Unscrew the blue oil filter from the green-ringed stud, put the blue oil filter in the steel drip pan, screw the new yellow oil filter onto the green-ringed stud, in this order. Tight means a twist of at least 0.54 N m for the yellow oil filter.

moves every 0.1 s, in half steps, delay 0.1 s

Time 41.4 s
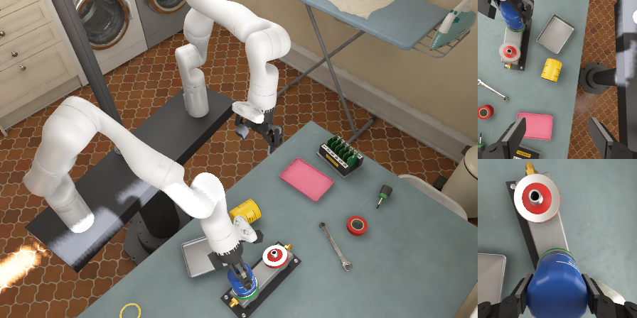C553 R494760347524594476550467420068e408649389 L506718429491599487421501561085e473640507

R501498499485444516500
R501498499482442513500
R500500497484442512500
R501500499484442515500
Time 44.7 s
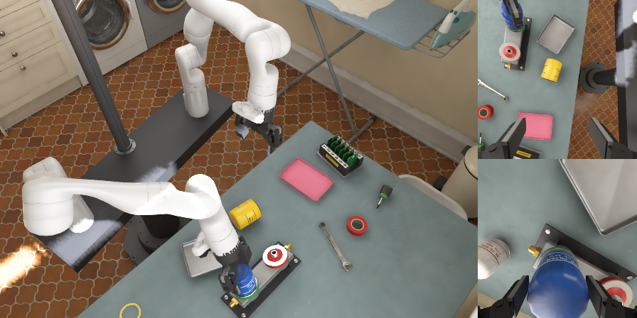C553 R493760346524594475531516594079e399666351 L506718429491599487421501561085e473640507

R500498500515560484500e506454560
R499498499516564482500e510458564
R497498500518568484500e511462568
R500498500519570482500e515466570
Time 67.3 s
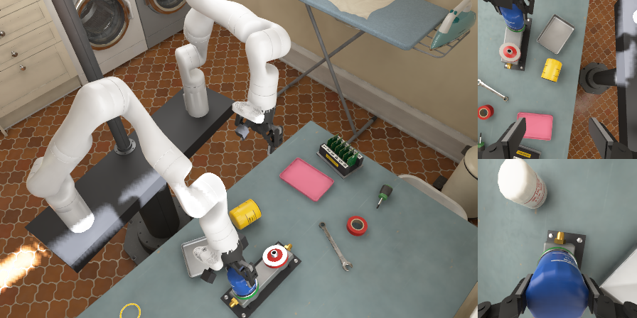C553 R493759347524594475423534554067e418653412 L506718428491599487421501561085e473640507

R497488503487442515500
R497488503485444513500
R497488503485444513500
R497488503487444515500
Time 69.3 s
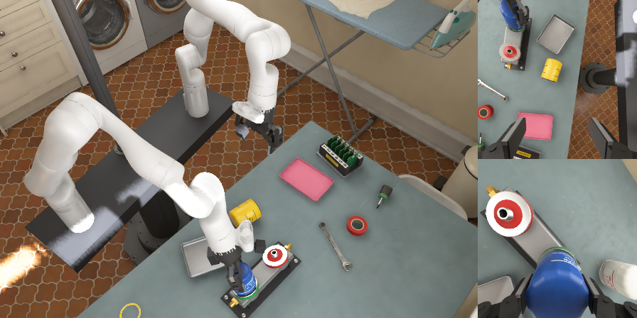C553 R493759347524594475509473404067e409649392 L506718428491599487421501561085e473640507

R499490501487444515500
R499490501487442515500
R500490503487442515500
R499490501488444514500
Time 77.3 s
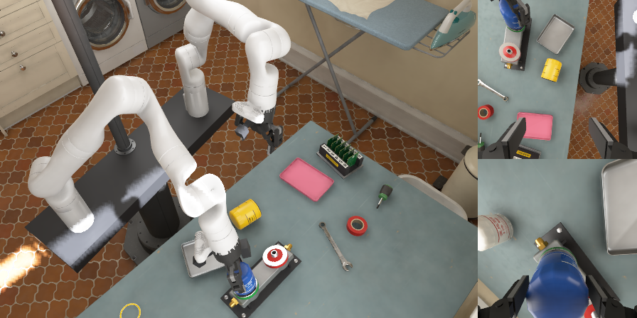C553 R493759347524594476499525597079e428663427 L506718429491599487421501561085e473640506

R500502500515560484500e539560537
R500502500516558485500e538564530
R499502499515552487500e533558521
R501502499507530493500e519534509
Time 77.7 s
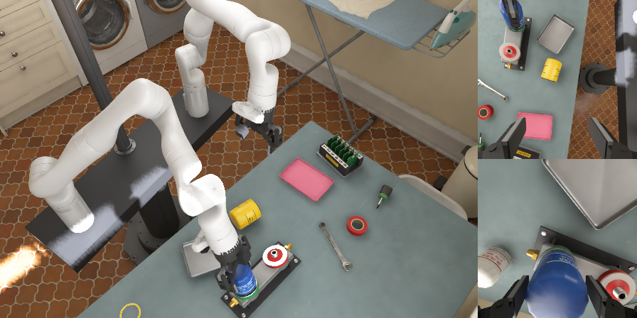C553 R493759347524594476547511588079e437677435 L506718429491599487421501561085e473640506

Re506510500
hold
R499500499500498500460
R500500500501500499460
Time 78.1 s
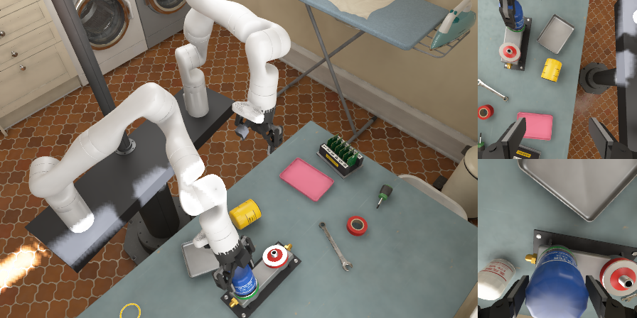C553 R493759347524594475558506581079e439681437 L506718429491599487421501561085e473640507

R500500500500500500460
hold
R499500501500500500460
R499500501500500500490
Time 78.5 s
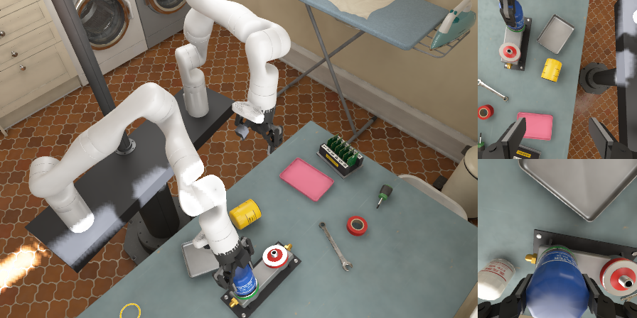C553 R493759347524594476558506581067e439681437 L506718429491599487421501561085e473640507

R499498501499496501490
R497494503496484504490
R496488504491468508500
R496488504490454512500e476460489
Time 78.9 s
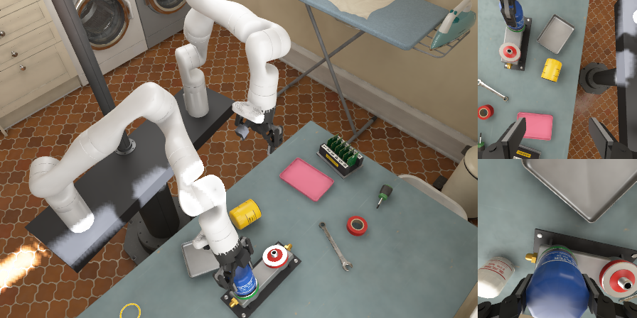C553 R493759347524594476554508584067e439680437 L506718428491599487421501561085e473640507

R496488504487444515500e463438477
R496488504485440516500e457430471
R494488503485436516500e452430462
R494488503482432516500e448430455
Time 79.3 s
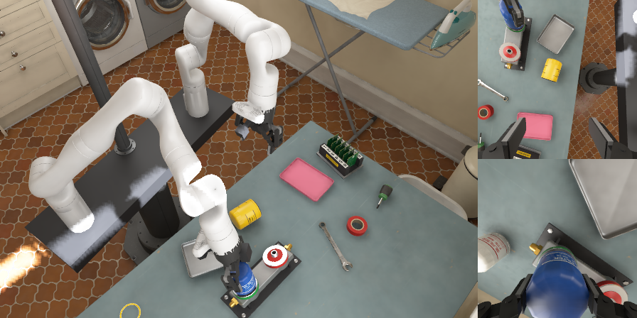C553 R493759347524594476515521597067e433670432 L506718428491599487421501561085e473640507

R494488503482430516500e447434448
R494488503482428519500e449442444
R494488503482426519500e450450440
R496488501482428516500e453456440
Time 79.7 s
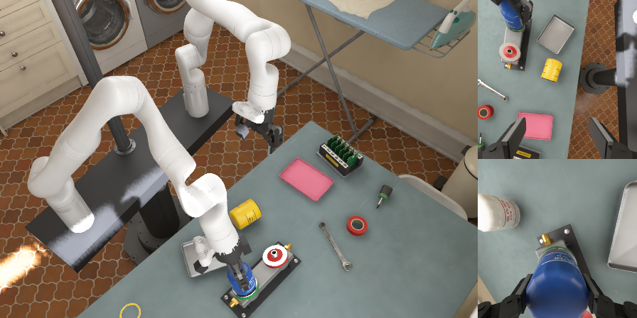C553 R493759347523594476461532586067e424658421 L506718428491599487421501561085e473640507

R496488501484436515500e463468453
R497488503485442513500
R497488503485442513500
R497488503485442513500
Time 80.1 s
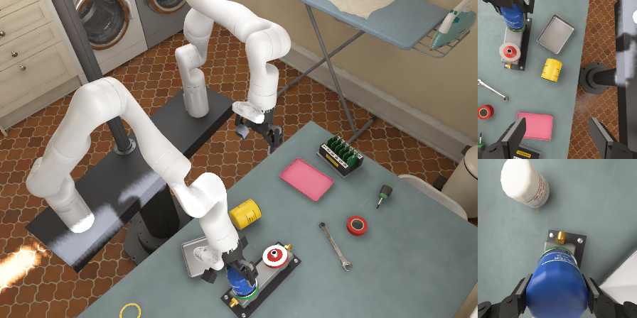C553 R493759347524594476421533552067e417652411 L506718429491599487421501561085e473640507

R497488503485444513500
R497488503485444513500
R499488501485444513500
R499488501485442513500
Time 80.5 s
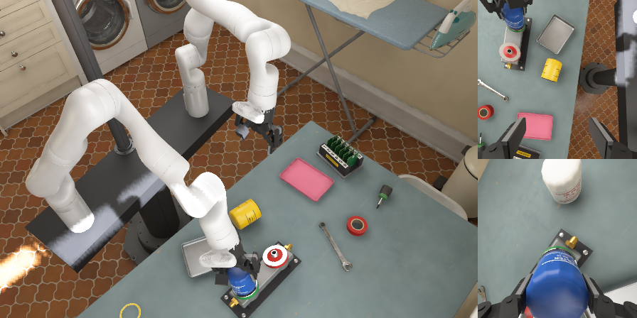C553 R493759347524594476404527509067e415651407 L506718428491599487421501561085e473640507

R499488501485442513500
R499488501485444513500
R499488501485444513500
R499488501485444513500
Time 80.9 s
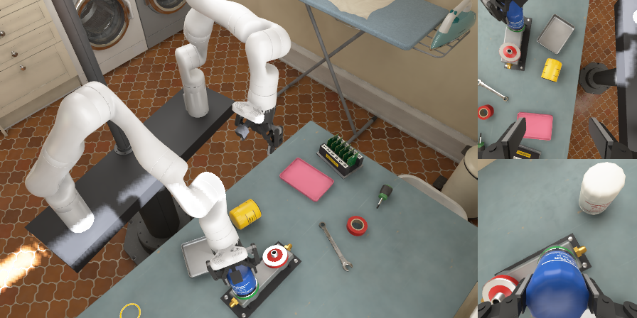C553 R493759347524594475407514465067e413650403 L506718428491599487421501561085e473640507

R499488501487444515500
R499488501487442515500
R499488501485442513500
R499488501485444513500
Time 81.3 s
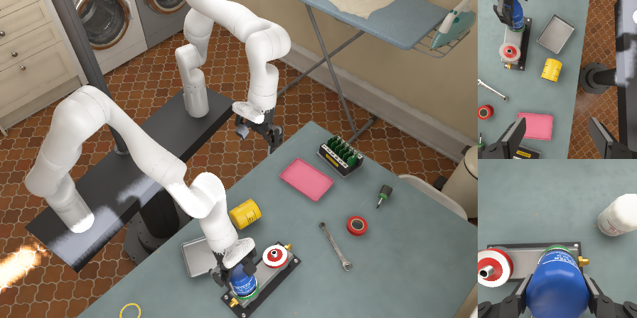C553 R493759347523594476430499428067e411649399 L506718428491599487421501561085e473640507

R499488501485444513500
R500488503485442513500
R500488503485442513500
R500488503485444513500
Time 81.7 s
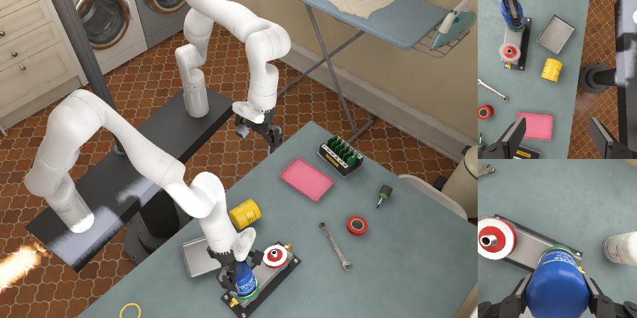C553 R493759347523594476468484407067e410649395 L506718428491599487421501561085e473640507

R500488503485444513500
R500488503485442513500
R500488503485442513500
R500488503485444513500
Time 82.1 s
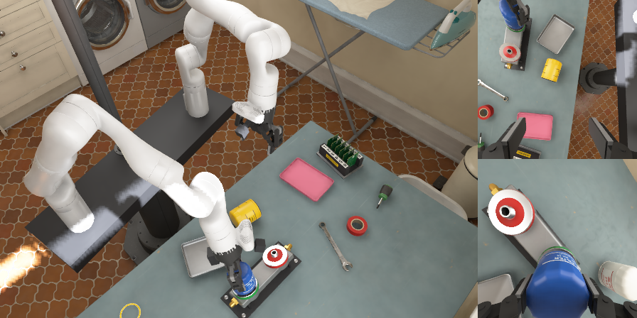C553 R493759347524594475512472405067e408649391 L506718428491599487421501561085e473640507

R500488503485444513500
R500488503487442515500
R500488503487442515500
R500488503488444514500
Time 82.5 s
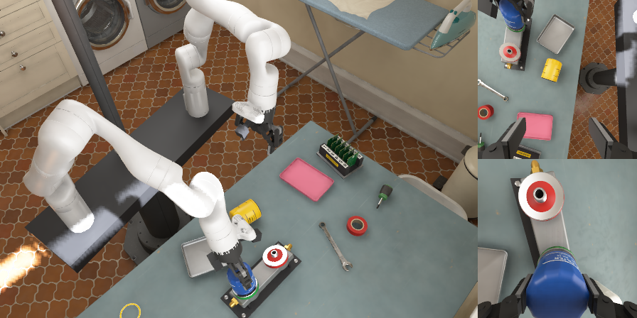C553 R493759347524594475554466423067e406649387 L506718428491599487421501561085e473640507

R498488504488444514500
R498488504487444515500
R498490504487444515500
R498490504485438516500e486504470
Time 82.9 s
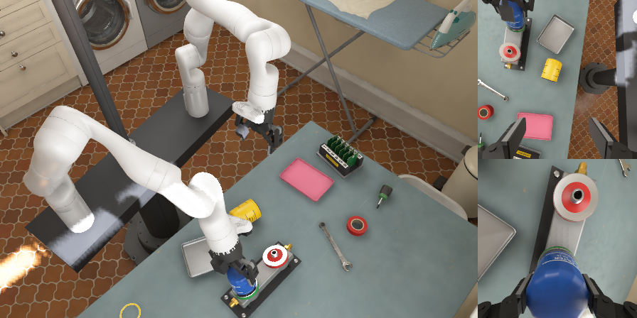C553 R493759347524594475584467457067e405649383 L506718428491599487421501561085e473640507

R498490504482430519500e478512447
R498490504482426519500e476520432
R498490504482426519500e478524431
R498490504484430518500e481530431
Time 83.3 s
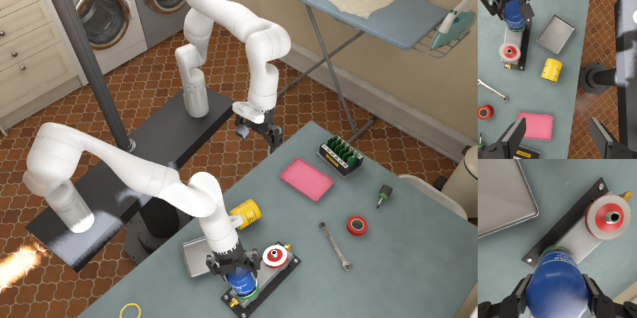C553 R493759347524594475597478509067e402653372 L506718428491599487421501561085e473640507

R498490504484432518500e483536434
R498490504485436516500e487538439
R498490504485438516500e490540441
R498490504485440516500e493544444
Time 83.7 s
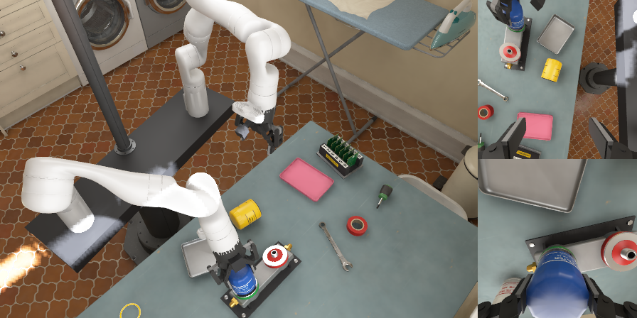C553 R493759347524594475581494558067e399661358 L506718428491599487421501561085e473640507

R498490504487442515500e495546450
R497490503487444515500e496548455
R497490503487444515500e499550457
R497490503488454511500e500542467
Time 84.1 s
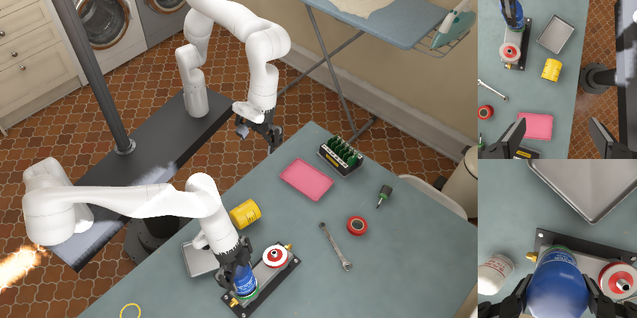C553 R493759347524594475548511587067e399672346 L506718428491599487421501561085e473640507

R497490503494476505500e498520483
R497490503499492501500
hold
hold
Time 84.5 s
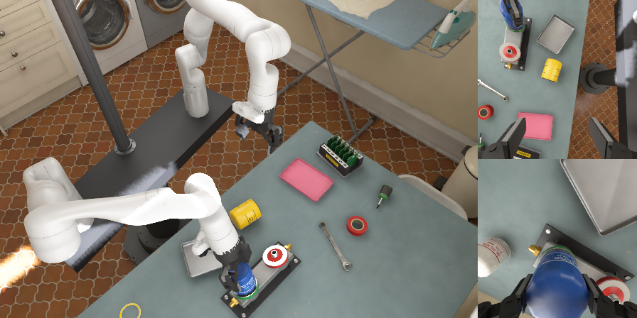C553 R493759347524594476528518594067e399678342 L506718428491599487421501561085e473640507

R499496501500500500511
R500500500
hold
R500502500501504499500
R500502500506522495500e497478514
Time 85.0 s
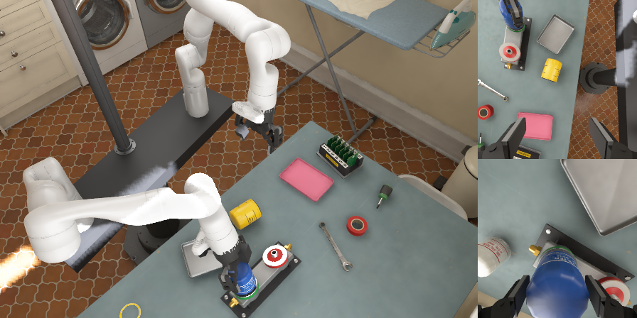C553 R493759347524594476528517594078e400678342 L506718429491599487421501561085e473640507

R500500500512544489500e494456532
R501496501513552485500e495448539
R500498500513554485500e497450544
R499500499515556487500e498450548
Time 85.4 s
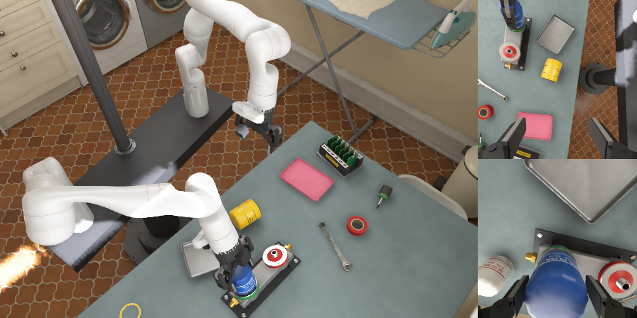C553 R493759347524594475559506581078e399670348 L506718429491599487421501561085e473640506

R500498503516556485500e502452552
R500498500515558484500e502456552
R499498499515560484500e506460557
R500500500518564484500e510462561
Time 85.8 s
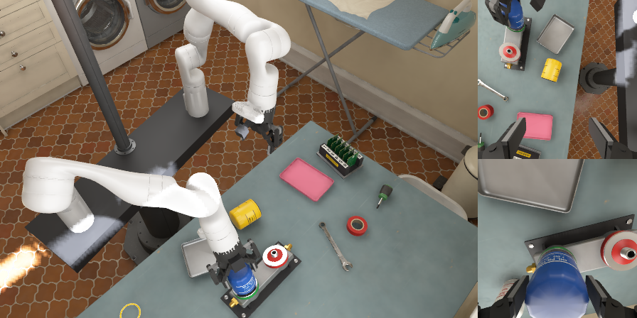C553 R493759347524594475588490546078e400660359 L506718429491599487421501561085e473640506

R500498500516566482500e511466563
R500498500516568482500e514470566
R499498501518570481500e517474569
R500498500518570481500e517480566
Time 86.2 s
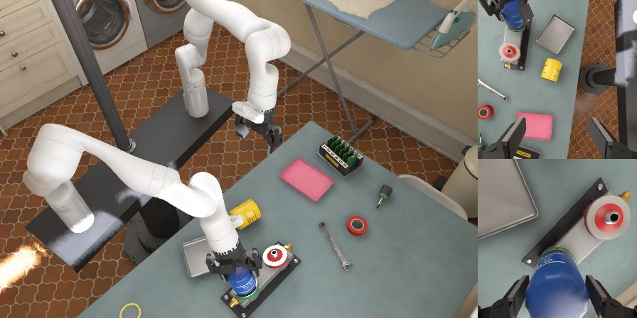C553 R493759347524594475596474493078e403652374 L506718429491599487421501561085e473641506

R499500499518564484500e517486560
R500498500513556485500e517490555
R499500499513554485500e515494546
R500500503513554485500e513498535
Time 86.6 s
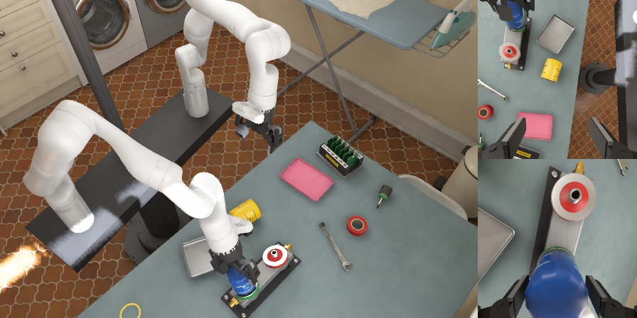C553 R493759347524594476577466446078e407649387 L506718429491599487421501561085e473641506

R500500497512554486500e509500522
R501500501515554487500e509500519
R500502500515554487500
R499502499515554487500
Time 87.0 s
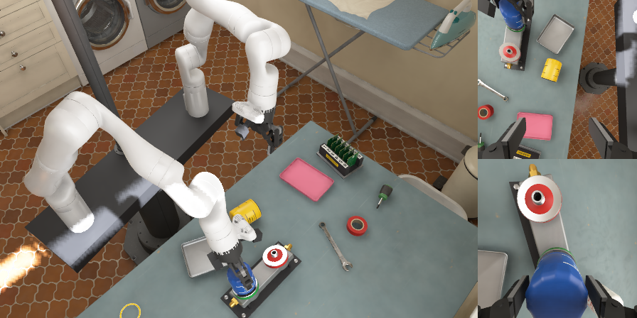C553 R493759347524594476542468415078e409649393 L506718429491599487421501561085e473640506

R499502501513554485500
R499500499513556485500
R501498501515556487500
R500500500515556487500
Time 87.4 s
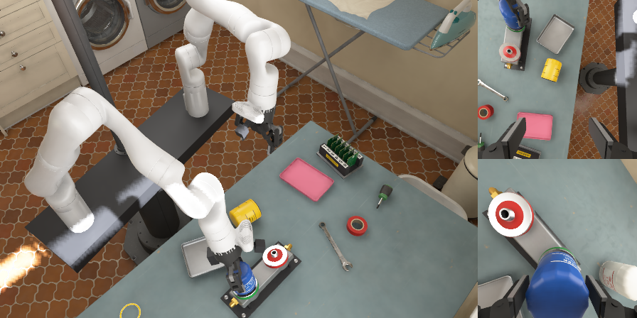C553 R493759347525594476498476403078e410649397 L506718429491599487421501561085e473640506

R499502501513556485500
R500500500513556485500
R500500500515556487500
R500500500515556487500
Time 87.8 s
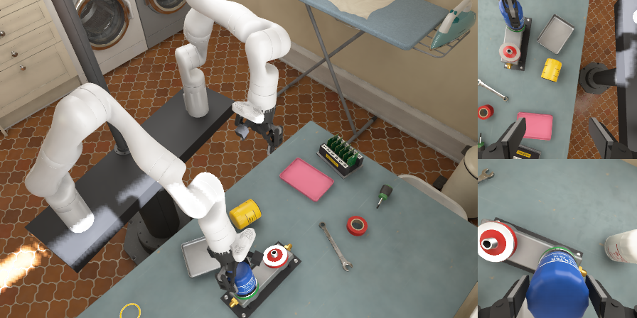C553 R493759347525594476454489412078e412649401 L506718429491599487421501561085e473640506

R500502500515556487500
R500500500513556485500
R500500500513556485500
R500500500515556487500
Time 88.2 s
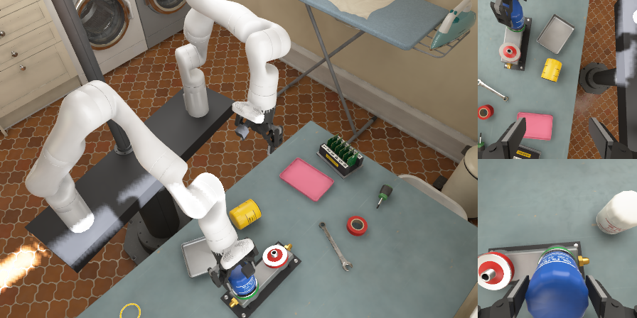C553 R493759347524594476420505440078e414650405 L506718429491599487421501561085e473640506

R500500500515556487500
R500502500515556487500
R501500501513556485500
R501500499512556486500
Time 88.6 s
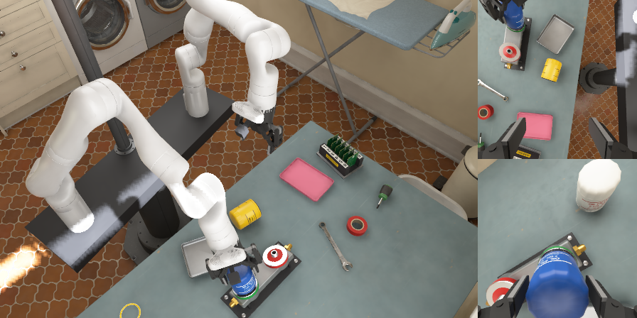C553 R493759347524594476404520481078e416651409 L506718429491599487421501561085e473640506

R500500500515556487500
R500500500515554487500
R499500499515554487500
R501500501515554487500
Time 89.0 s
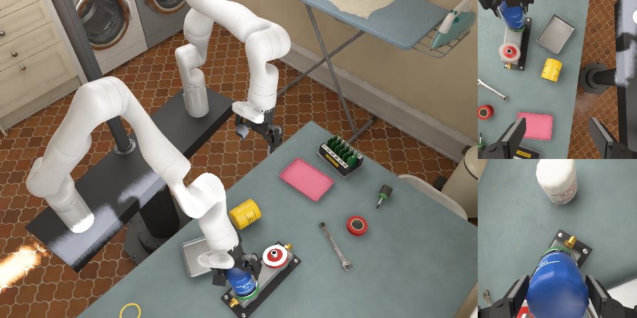C553 R493759347524594476408530526078e418653413 L506718429491599487421501561085e473640506

R500500500512554486500
R500500500512554486500
R499502501515554487500
R499500499516558485500e520520528
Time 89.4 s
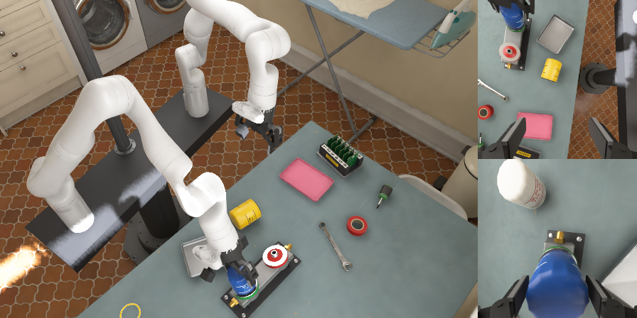C553 R493759347524594476432534565078e421655417 L506718429491599487421501561085e473640506

R500500500518566484500e533534545
R501502501519570482500e541548554
R501500499516568482500e543554553
R501500499515564484500e542558546
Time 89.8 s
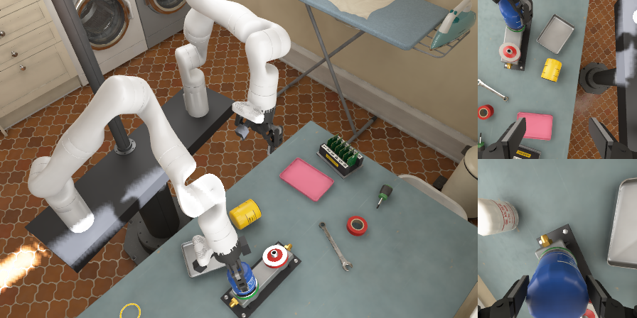C553 R493759347524594476479529593078e427662426 L506718429491599487421501561085e473640506

R500502500516562485500e541562539
R500502500516560485500e540562532
R500502500515556484500e536562524
R500502500515554487500e533560519
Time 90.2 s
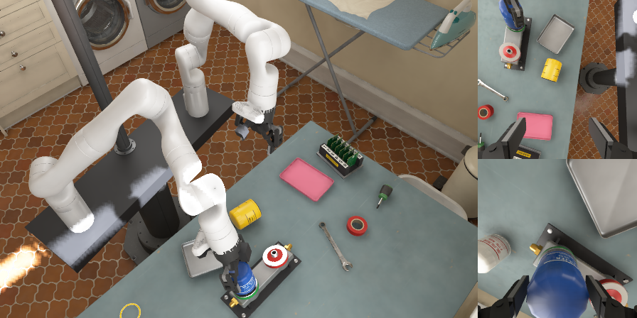C553 R493758347524594476529517594078e436675435 L506718429491599487421501561085e473640506

R499502499513552488500e531560513
R500502500510534491500e520542507
R499504499504512496500
R499502496
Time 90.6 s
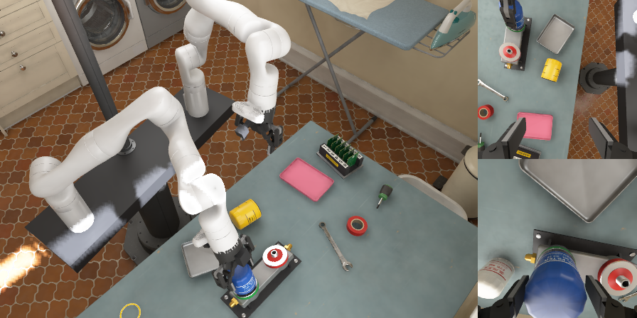C553 R493759347524594476558506581078e442687439 L506718429491599487421501561085e473640506

R499502499500500500460
R499500499500500500460
R500500500500500500460
hold
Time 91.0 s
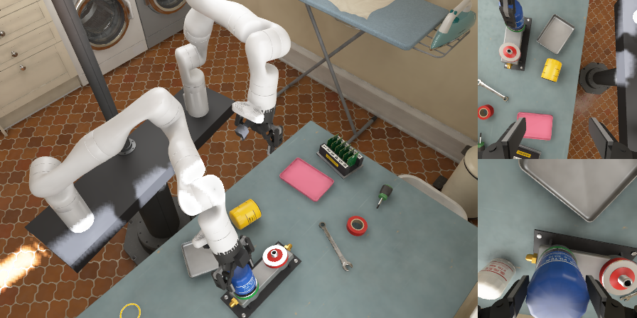C553 R493759347524594476558506581078e442687438 L506718429491599487421501561085e473640507

hold
R500500500500500500460
R500500500500500500490
R500500500500500500490
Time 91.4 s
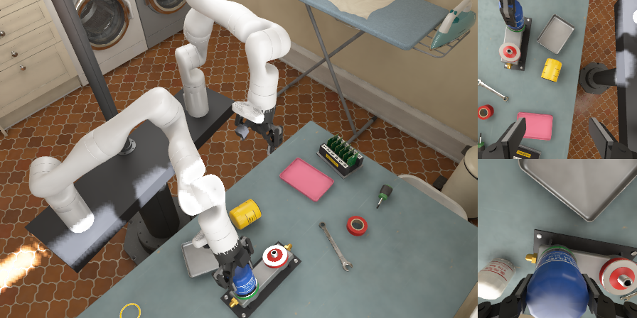C553 R493759347524594476558506581067e442687438 L506718429491599487421501561085e473640507

R500500500500500500490
R499496501497488503500
R497490503494474508500
R496488504491460511500e486468497
R496488504487450512500e471444492
